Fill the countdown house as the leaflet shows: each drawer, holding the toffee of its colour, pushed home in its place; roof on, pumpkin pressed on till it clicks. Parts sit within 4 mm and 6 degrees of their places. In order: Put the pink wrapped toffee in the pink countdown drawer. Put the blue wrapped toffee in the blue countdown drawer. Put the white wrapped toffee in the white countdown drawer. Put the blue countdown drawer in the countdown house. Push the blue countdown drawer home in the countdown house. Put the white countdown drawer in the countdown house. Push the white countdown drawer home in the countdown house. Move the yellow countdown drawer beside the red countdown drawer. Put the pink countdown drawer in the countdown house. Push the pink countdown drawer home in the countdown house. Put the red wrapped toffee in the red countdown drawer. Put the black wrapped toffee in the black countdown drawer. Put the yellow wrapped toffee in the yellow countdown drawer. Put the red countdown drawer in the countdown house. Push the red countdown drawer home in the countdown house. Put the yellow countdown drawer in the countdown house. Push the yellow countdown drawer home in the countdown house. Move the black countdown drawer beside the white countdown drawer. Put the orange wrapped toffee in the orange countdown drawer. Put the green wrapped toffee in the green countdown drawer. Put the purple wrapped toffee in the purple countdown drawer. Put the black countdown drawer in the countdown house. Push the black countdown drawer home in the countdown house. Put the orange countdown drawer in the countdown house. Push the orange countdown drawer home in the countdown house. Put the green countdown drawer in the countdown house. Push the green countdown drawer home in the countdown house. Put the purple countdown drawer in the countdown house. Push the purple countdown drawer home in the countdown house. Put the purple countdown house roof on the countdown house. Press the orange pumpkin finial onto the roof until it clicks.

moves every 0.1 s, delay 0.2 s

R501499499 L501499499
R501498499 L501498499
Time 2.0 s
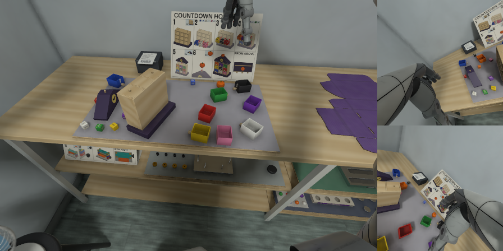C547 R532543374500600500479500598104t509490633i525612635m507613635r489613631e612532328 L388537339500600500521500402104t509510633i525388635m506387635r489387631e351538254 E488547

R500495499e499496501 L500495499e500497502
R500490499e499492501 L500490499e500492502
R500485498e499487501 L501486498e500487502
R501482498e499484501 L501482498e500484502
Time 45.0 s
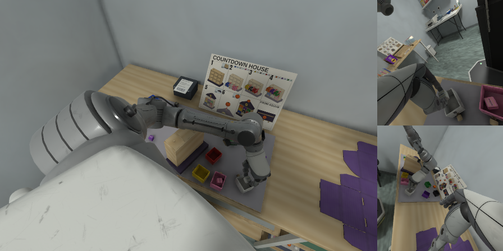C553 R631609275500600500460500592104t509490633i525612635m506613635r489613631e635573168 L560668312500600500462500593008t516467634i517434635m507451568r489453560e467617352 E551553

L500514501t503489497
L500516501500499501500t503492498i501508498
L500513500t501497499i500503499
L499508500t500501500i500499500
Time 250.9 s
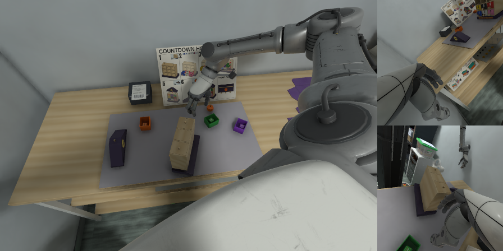C555 R512651379505600494421500439065t512511634i526593636m507591636r489543571e591558357 L341655253500600500488500401060t512487634i526412636m507411636r489457571e360549168 E467555

R444515503498514500500e459517512
R445520503498514500500
R444520504499513500500
R445521504499513500500
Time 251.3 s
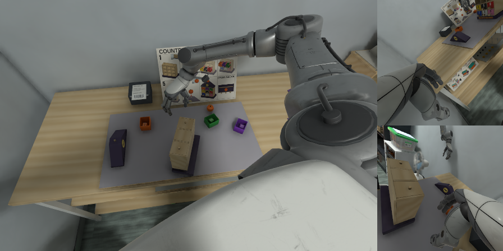C555 R490654381506599489411500454065t512510634i526592636m507591635r489543572e575564362 L341655253500600500488500401060t512487634i526412636m507411636r489457571e360549167 E467555

R445521504499514500500e451519502
R447521503499513500500e450518499
R452519503499512500500e454518495
R466515502500509500500e465515494
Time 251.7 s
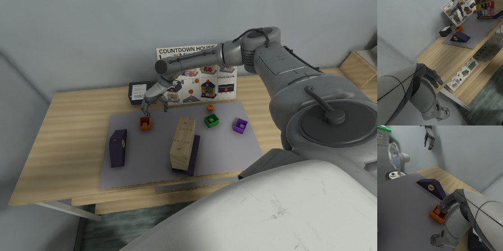C555 R462664383505599484403500475065t512510634i526592636m507591635r489543572e554572365 L341655253500600500488500401060t512487634i526412636m507411636r489457571e360549167 E467555

R480510501501505501500e476510496
R492505501501503501500e488506497
R499502501
R501501500
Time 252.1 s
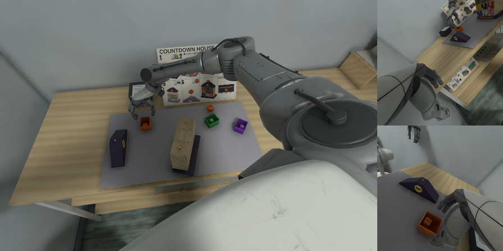C555 R448670383503598482401500486065t512510634i526592636m507591635r489543572e539578363 L341655253500600500488500401060t512487634i526412636m507411636r489457571e360549167 E467555

hold
hold
hold
hold
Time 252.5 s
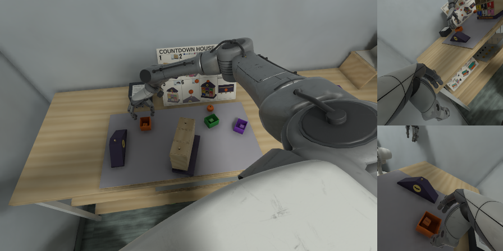C555 R447671384503598482401500487065t512510634i526592636m507591635r489543572e538579363 L341655253500600500488500401060t512487634i526412636m507411636r489457571e360549167 E467555

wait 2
R503498500
hold
R502499499
hold
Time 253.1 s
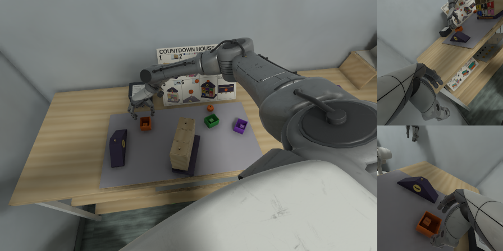C555 R447671384502598482401500487065t512510634i526592636m507591635r489543572e539579363 L341655253500600500488500401060t512487634i526412636m507411636r489457571e360549167 E467555

hold
R506497496503502497500
R511496492507505493500
R517498488511508489500
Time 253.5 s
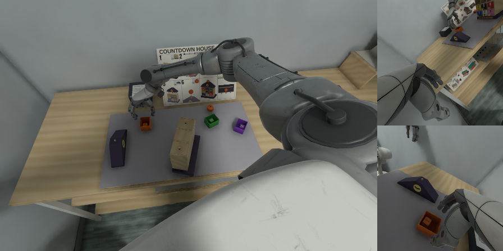C555 R448671384503598483401501488065t512510634i526592636m507591635r489543572e539579363 L341655253500600500488500401060t512487634i526412636m507411636r489457571e360549167 E467555

R520504484512508487500
R516509486509506490500
R510513492505504495500e497504499
R505512497502502498500
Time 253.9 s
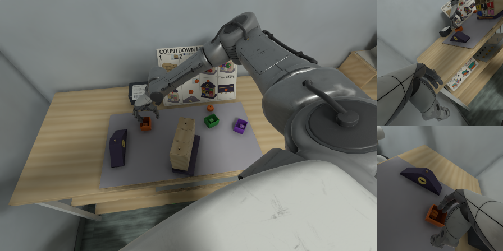C555 R455672379519598497402519499065t512510634i526592636m507591635r489543572e540566366 L341655253500600500488500401060t512487634i526412636m507411636r489457571e360549168 E467555

R502508499501500499500
R501503501500497500500
R501501502500495500500
R501501503500495500500i500501500
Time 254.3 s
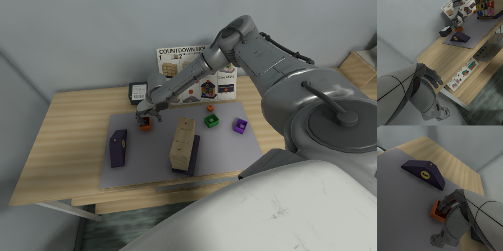C555 R457676378522598500402522502065t512510634i526591636m507591635r489543572e539567366 L341655253500600500488500401060t512487634i526412636m507411636r489457571e360549167 E467555

R502501504500494500500m500501500
R502501505500493499500m500502500
R501501505500493499500
R501501505500493499500m500502500
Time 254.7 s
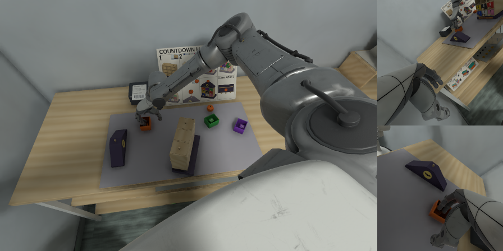C555 R456676380521598501403521493064t512510634i526591635m507590635r489543572e537566366 L341656253500600500488500401060t512487634i526412636m507411636r489457571e360549168 E467555

R501501505501493500500m500503500e492501499
R501501504501493500500
R501501504500493499500
R501501503500495499500i499501500
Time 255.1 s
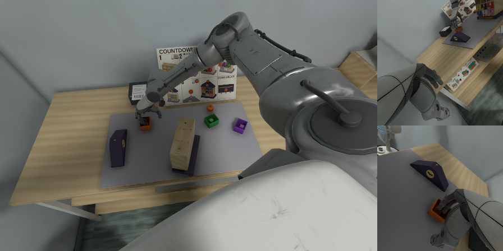C555 R456676382520598504404521483065t512510634i526591635m507591635r489543572e535565366 L341655253500600500488500401060t512487634i526412636m507411636r489457571e360549168 E467555

R501501502500497499500m500503500
R501501501500498499500
hold
Ri500501500m499504501
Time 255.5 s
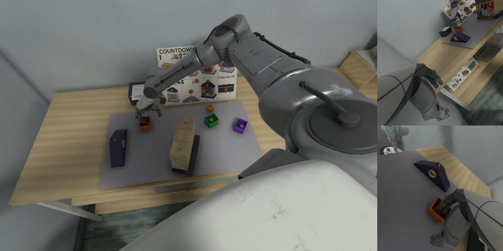C555 R456676384520598505405521476065t512510634i525592635m507591635r489543572e534567366 L341655253500600500488500401060t512487634i526412636m507411636r489457571e360549168 E467555

R502501500
Ri501501500
R501501500
hold
R501497500
R501493500m499503500
R498487500498502501500m500500499
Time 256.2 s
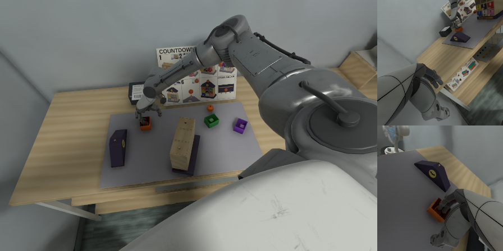C555 R456676384520598505405521475066t512510634i526592635m507592636r489543572e534567366 L341655253500600500488500401060t512487634i526412636m507411636r489457571e360549168 E467555

R494483500495504504500i500499500m500498499
R489486501490507508500m501498500
R485492502487510511500
R487499502488509510500m500499500
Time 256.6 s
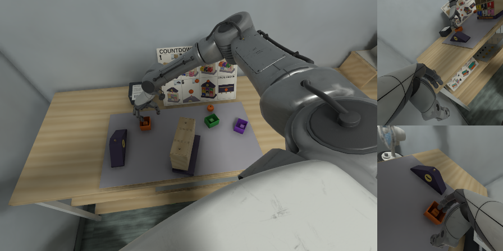C555 R454670384517599499404516479066t512510634i526592635m506593635r489543572e536565366 L341655253500600500488500401060t512487634i526412636m507411636r489457571e360549167 E467555

R491502502492505507500m500499500
R495502500496503504500
R498500500498502502500
R500499499
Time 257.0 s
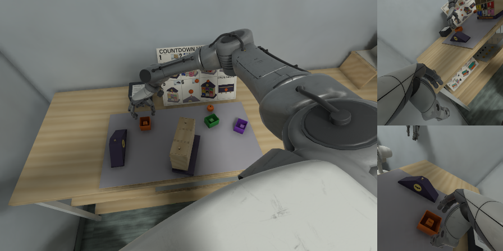C555 R448670384503598483401501488065t512510634i526592635m507592635r489543572e537574364 L341655253500600500488500401060t512487634i526412636m507411636r489457571e360549167 E467555

hold
hold
R501506500
R500513500t500502500i500498500m500498500e490510495
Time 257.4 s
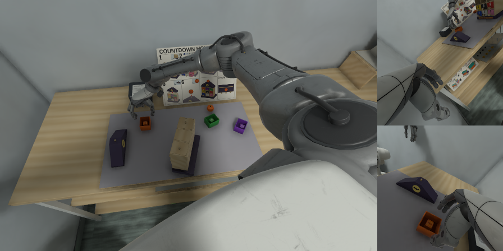C555 R447670384502598482401500489065t512510634i526592635m507592635r489543572e537576364 L341655253500600500488500401060t512487634i526412636m507411636r489457571e360549167 E467555

R500519499t501506500i500495500m500495500e488515493
R500522499501499500500m500495500e487520491
R500519498t501505500i500495500m500495500e489517492
R501511499t501504500i500495500m500495500e492511494
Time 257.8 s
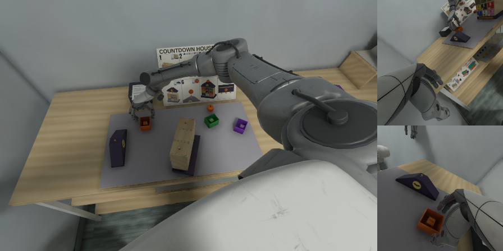C555 R447677384502598482401500489059t513513634i526588635m507589635r489543572e535579362 L341655253500600500488500401060t512487634i526412636m507411636r489457571e360549167 E467555

R502504500t501504500i500495500m500495500e495506497
Ri500495500m500495500e496503498
Rt501503500i500495500m500495500
Ri499498500m500498500r500500499
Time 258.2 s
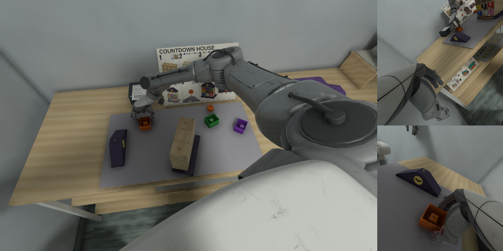C555 R447682384502598482401500488049t513518634i526583635m507583635r489543572e532584360 L341655253500600500488500401060t512487634i526412636m507411636r489457571e360549167 E467555

Rt501512498i499495499m500495498r500500497
Rt502521496i499492498m500492497
Rt502524495i499490498m500490497r500500497
Rt502524495i499488498m499488497r500500497
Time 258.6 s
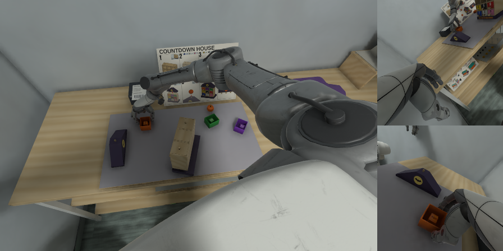C555 R447682384503598482401500488047t513518634i525581636m507581636r489543571e532584360 L341655253500600500488500401060t512487634i526412636m507411636r489457571e360549167 E467555

Rt502523495r500500497
Rt501523495r500500497
Rt501523495r500500497
R501499499t501523495m500489497r500501497
